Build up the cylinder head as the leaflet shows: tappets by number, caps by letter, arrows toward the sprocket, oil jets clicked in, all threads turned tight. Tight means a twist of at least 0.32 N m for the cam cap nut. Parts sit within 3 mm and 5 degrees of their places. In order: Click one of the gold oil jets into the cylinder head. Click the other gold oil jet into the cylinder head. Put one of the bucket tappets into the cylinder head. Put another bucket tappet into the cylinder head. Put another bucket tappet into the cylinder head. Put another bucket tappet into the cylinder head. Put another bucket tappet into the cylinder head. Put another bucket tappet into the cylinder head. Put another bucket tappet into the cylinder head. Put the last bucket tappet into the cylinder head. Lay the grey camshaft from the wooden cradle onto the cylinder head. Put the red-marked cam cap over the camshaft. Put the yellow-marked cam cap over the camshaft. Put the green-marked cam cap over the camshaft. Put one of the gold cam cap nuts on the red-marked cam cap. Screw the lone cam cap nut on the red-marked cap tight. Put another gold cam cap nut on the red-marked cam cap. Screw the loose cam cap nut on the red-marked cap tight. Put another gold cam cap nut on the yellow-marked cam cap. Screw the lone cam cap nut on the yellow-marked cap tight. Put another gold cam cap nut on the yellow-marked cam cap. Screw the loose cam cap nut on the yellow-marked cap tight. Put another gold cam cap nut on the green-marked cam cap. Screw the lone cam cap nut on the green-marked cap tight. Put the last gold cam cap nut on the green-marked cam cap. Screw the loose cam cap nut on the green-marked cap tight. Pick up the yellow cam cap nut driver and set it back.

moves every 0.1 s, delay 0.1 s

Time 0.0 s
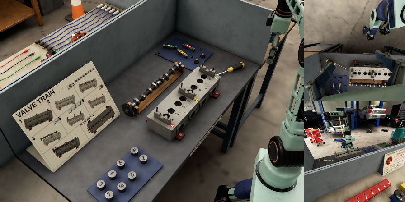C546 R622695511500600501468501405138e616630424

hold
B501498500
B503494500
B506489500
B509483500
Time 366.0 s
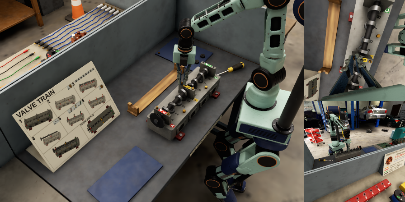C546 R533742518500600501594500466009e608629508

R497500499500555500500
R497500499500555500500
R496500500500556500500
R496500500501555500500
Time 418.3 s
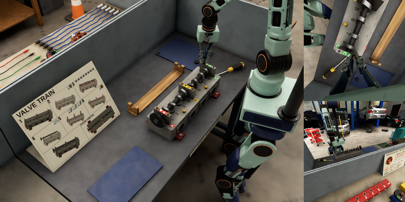C546 R563741559500600500402500518009e612610521

R500501501501555499500
R500501501500554499500e499500500
R501501501500555499500
R501501501501554500500
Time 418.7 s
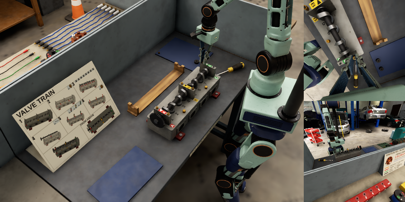C546 R562741559500600500448500585009e611610520

R501501501501554499500
R501501501500555499500
R501501500500550499510
R501501500500520499507
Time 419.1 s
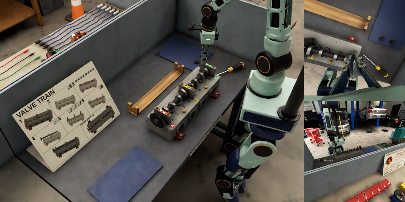C546 R563742559500600500524500597011e610610518

R500500500500487500500
R500500500500464500500
R500500500500450500500e504500505
R500500500500446501500
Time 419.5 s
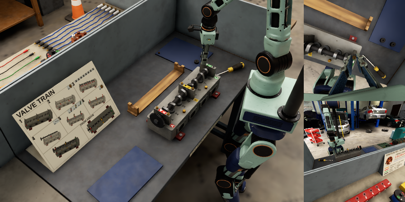C546 R563742559500600500480500598016e611610519

R500500500500446501500
R500500500500445501500
R500500500499444500500
R500500500499446500500
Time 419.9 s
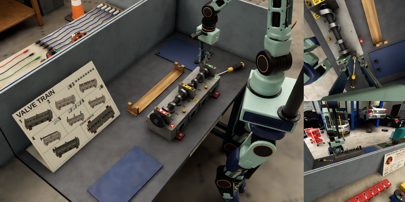C546 R563742559500600500414500551016e612610520

R500500500500445501500
R500500500500444501500e506500505
R500500500500445500500
R500500501500446500500
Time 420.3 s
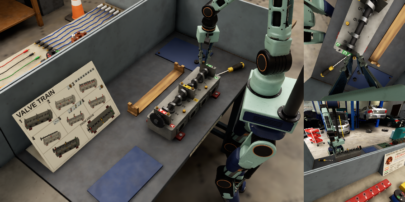C546 R563742559500600500405500470016e614610522

R499500500500446501500
R500500499499446501500
R501500500499445500500e507502508
R500500500500445500500
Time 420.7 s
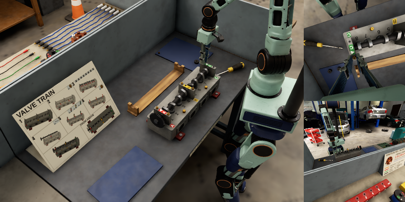C546 R563742559500600500459500409016e616611525

R500500500500446501500
R500500499500445501500
R500500500500445500500e509503512
R500500500500445500500
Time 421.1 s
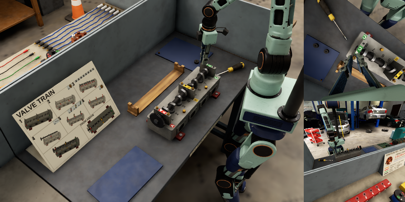C546 R563742559500600500539500408016e619612528

R500500501500445501500
R500500500500445501500
R500500500500445500500e515507518
R500500500500445500500
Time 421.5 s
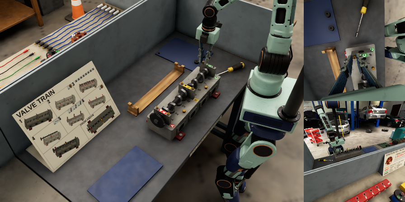C546 R563742559500600500595500469016e624614535

R500500500500450501500
R500500500500469500500
R500500500500489500500
hold
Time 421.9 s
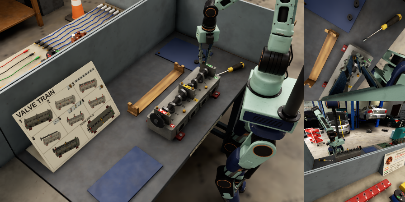C546 R563742559500600500598500517016e629617540

R500500500500501500484
hold
hold
hold
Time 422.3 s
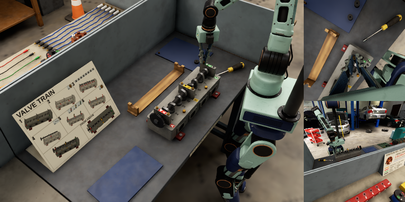C546 R563742559500600500599500517010e628617540

hold
hold
R500500500
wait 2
R500500500500523500500
R500500500500546500500
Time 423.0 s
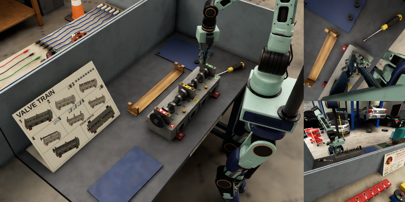C546 R563742559500600500599500511009e627616538

R500501500500554499500
R500501500500555499500
R500501500500555499500
R499501500500554499500e489496488
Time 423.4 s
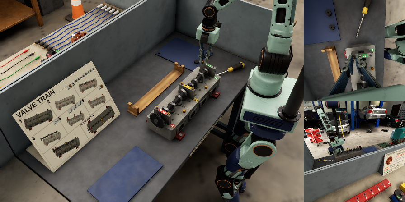C546 R563742559500600499569500428009e621612530

R499501500501554499500
R499501500501555499500
R499501500500555499500
R499501500500554500500e495499496
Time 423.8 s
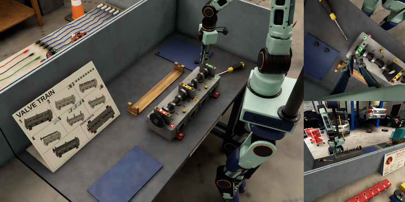C546 R563742559500600500492500400009e616611525

R499501500500554500500
R499501501500554499500
R499501501500555499500
R500501501501555499500
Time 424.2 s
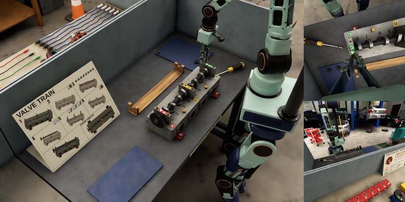C546 R563742559500600499427500431009e614610523

R500501501501554500500
R500501501501554500500
R500501501500555499500
R500501501500555499500e498500499
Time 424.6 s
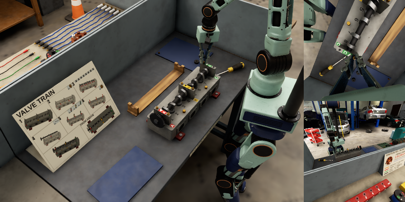C546 R563742559500600500400500508009e612610521

R500501501501554499500
R500501501501555499500
R501501501501555499500
R501501501500555500500
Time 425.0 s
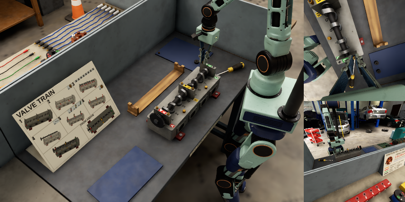C546 R562742559500600500439500579009e611610519

R501500501500555500500
R501500501501551499500
R501500500501532499500
R500501500500511499500
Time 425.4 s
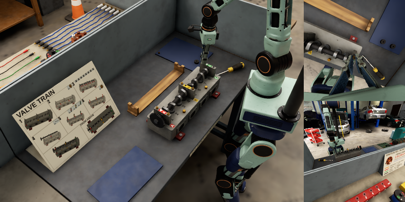C546 R563742559500600500510500599010e610610518

hold
hold
R500501501500500501511
hold
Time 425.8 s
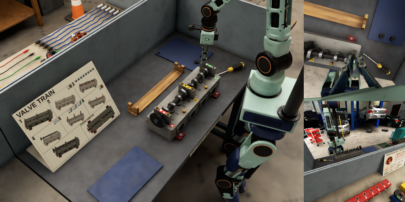C546 R563742559500600500515500599010e610610518

R500500500500500500500
R500500499
hold
hold
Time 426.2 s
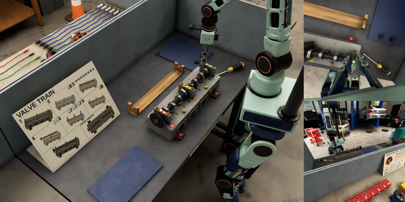C546 R563742559500600500515500599021e610610518

R500491500
R499483501500498500500
R493481508500491500500
R486486517500482500500
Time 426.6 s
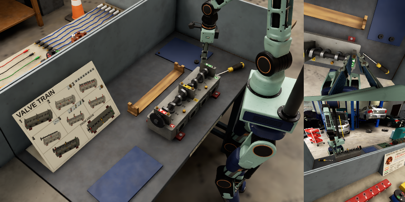C546 R562737559500600500512500599021e611609516

R480498525500474500500e492507526
R477509529500469500500
R476514531500467500500
R475514530500467501500
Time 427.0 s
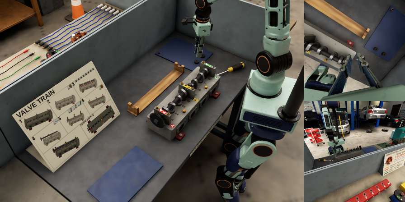C546 R553737570501600500471500596021e606614530

R475514530500467501500
R476514531500467501500
R476514530500467501500e490523535
R476514530501467501500e492524534
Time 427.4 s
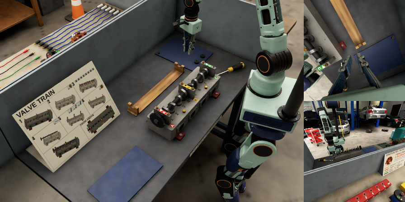C546 R542743584501600499428501569021e599623546

R475514530501468502500
R475514530501467502500
R476514530501467501500
R475514530500467501500
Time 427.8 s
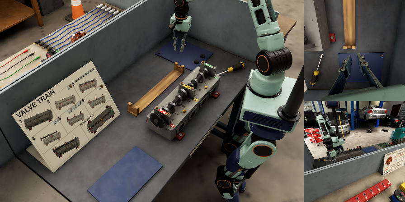C546 R531749597500600500403500525021e594636559

R475514530500467501500
R475514530501467501500
R476514530501468501500
R475514530501468501500e484542518
